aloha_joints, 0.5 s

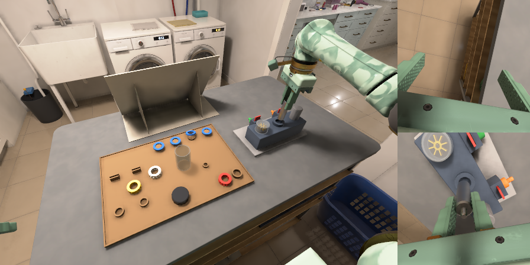R joints 73 67 -49 76 123 -130 -19, 497 -530 169, 0 1 -100, 94 -34 -1, 23. L joints 28 67 -26 122 80 -92 67, 476 363 80, 42 0 -91, 0 -100 0, 110. Torso joints 286. Base. Head -25 44. Camera 162 -35 525, 65 -30 -70, -42 -91 0
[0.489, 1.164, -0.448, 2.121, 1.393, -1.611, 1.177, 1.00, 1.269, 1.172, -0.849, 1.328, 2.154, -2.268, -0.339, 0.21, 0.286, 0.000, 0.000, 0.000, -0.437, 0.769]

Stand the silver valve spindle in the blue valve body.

[0.489, 1.163, -0.449, 2.121, 1.393, -1.611, 1.177, 1.00, 1.257, 1.169, -0.849, 1.332, 2.135, -2.255, -0.345, 0.14, 0.286, 0.000, 0.000, 0.000, -0.437, 0.769]
